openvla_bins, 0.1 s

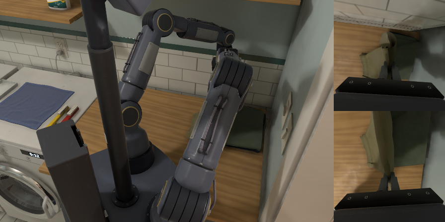R 218 -20 1164, 1 77 64, 96 18 -23, 7. L 270 -129 1296, 16 79 59, 94 6 -33, 8. Base. Camera 927, -1 -77 -64

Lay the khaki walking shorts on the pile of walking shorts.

133 131 128 127 128 128 10 133 131 129 128 128 128 18 128 128 128
